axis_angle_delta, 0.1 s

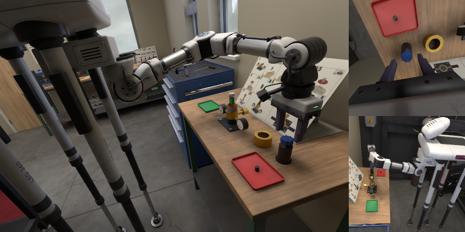R 684 -304 962, 0 1 -100, 1 100 1, 55. Base. Camera 309 -633 1282, 12 88 -46, 96 -22 -17

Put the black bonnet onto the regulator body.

position: 0.0 0.0 -2.1
base: 0.0 0.0 0.0
